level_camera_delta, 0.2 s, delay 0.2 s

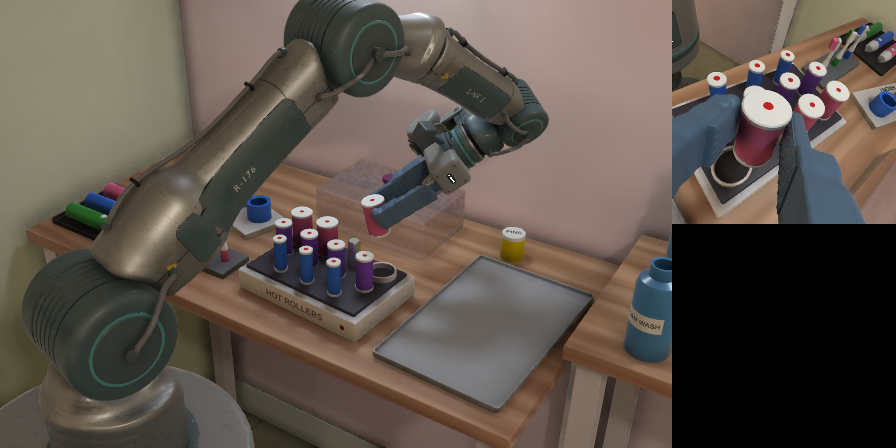R 55 624 1127, -81 59 -2, -5 -3 100, 35. Base. Camera 780, -1 51 86, 100 2 0

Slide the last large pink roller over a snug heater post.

R470508516497508521465 B500500500
